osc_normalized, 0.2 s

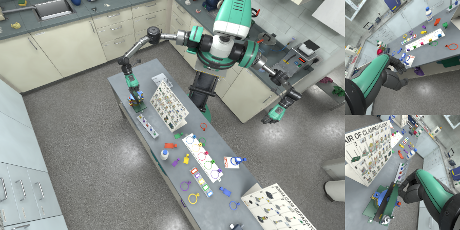R 462 -518 229, 0 0 -100, 66 75 0, 0, tips 19 45 120, 17 53 121, 6 44 71, -10 40 63, -21 40 57. L 466 402 322, 0 0 -100, -92 39 0, 18, tips 15 -31 124, 23 -64 125, 6 -63 125, -10 -40 66, -22 -39 59. Base. Camera 1100 -163 1214, -46 -3 -88, -26 96 10

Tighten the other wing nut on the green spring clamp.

[-0.128, -0.150, 0.005, -0.004, -0.002, 0.341, 1.00, -0.015, -0.091, 0.056, -0.016, 0.086, 0.055, 0.000, 0.000, 0.014, 0.000, 0.000, 0.000, 0.000, -0.003, 0.009, 0.000, 0.000, 0.000, 0.000, 0.000, 0.000, 0.63, 0.000, 0.000, 0.000, 0.000, 0.000, 0.000, 0.000, 0.000, 0.000, 0.000, 0.000, 0.000, 0.000, 0.000, 0.000, 0.002, -0.003, -0.001]
